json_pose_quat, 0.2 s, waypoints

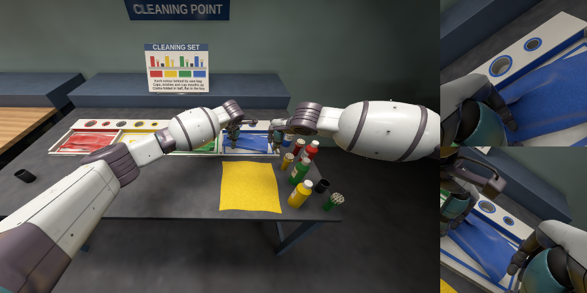R 717 -246 124, 1 0 -100, 100 -1 1, 24, tips 21 36 153, 30 80 154, 6 80 154. L 809 -70 31, -20 0 -98, -98 0 20, 7, tips 21 -38 153, 24 -78 155, 8 -54 93. Base. Head 0 46. Camera 201 0 634, 70 0 -72, 0 -100 0
{"right": {"position": [0.717, -0.246, 0.124], "rotation": [0.002, 0.710, 0.704, 0.002], "gripper": 0.024, "thumb": [0.021, 0.036, 0.153], "index": [0.030, 0.080, 0.154], "middle": [0.006, 0.080, 0.154]}, "left": {"position": [0.809, -0.070, 0.031], "rotation": [0.070, 0.704, -0.703, -0.068], "gripper": 0.007, "thumb": [0.021, -0.038, 0.153], "index": [0.024, -0.078, 0.155], "middle": [0.008, -0.054, 0.093]}, "base": [0.000, 0.000, 0.000], "head": [-0.001, 0.799]}

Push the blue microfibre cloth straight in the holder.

{"right": {"thumb": [0.021, 0.035, 0.153], "middle": [0.006, 0.081, 0.154]}, "left": {"position": [0.804, -0.071, 0.031], "rotation": [0.073, 0.701, -0.706, -0.072], "gripper": 0.008, "thumb": [0.022, -0.038, 0.153]}, "head": [0.001, 0.799]}
